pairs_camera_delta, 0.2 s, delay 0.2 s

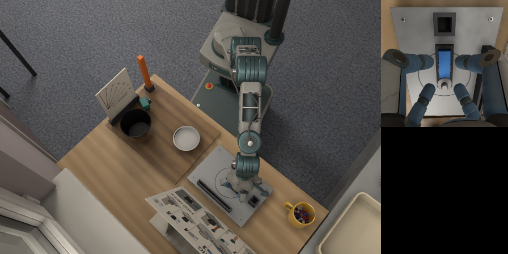R 188 222 1338, 4 41 91, -100 4 2, 53, tips 0 -36 157, 36 0 157, 0 36 157, -36 0 157. Base. Camera 1405, -5 -41 -91

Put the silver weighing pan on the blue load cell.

position x=-32 y=-39 z=+0 rotation rx=-9.0 ry=-0.4 rz=+0.4 grip=+74 thumb thumb_x=+0 thumb_y=-39 thumb_z=+0 index index_x=+39 index_y=+0 index_z=+0 middle middle_x=+0 middle_y=+39 middle_z=+0 ring ring_x=-39 ring_y=+0 ring_z=+0 | base forward=+0 left=+0 turn_left=+0.0
